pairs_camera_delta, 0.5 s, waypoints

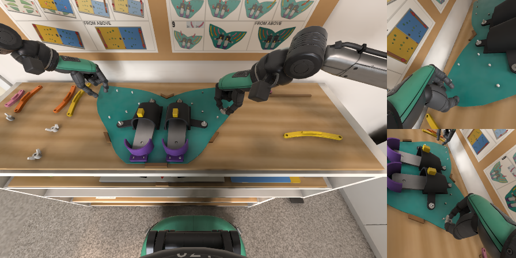R 95 -60 424, 1 57 82, -75 -54 38, 2, tips 16 35 124, 16 59 125, 7 45 63, -10 43 56, -22 42 51. L -330 -132 500, 0 57 82, -71 58 -41, 10, tips 15 -29 125, 15 -64 125, 6 -43 74, -10 -40 66, -21 -39 60. Base. Head 0 43. Camera 388, 0 -57 -82

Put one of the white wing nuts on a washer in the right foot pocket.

R: position x=-60 y=+22 z=+3 rotation rx=+0.0 ry=-0.3 rz=+0.6 grip=-2 thumb thumb_x=+1 thumb_y=+11 thumb_z=-4 index index_x=+2 index_y=-10 index_z=-3 middle middle_x=+0 middle_y=-1 middle_z=+0 ring ring_x=+0 ring_y=+0 ring_z=+0 little little_x=+0 little_y=+0 little_z=+0 | L: position x=+0 y=+1 z=+0 rotation rx=-0.1 ry=+0.0 rz=+0.0 grip=+1 thumb thumb_x=+0 thumb_y=+0 thumb_z=-1 index index_x=+0 index_y=+0 index_z=+0 middle middle_x=+0 middle_y=+0 middle_z=+0 ring ring_x=+0 ring_y=+0 ring_z=+1 little little_x=+0 little_y=+0 little_z=+0 | head pan=+0.0 tilt=-0.1
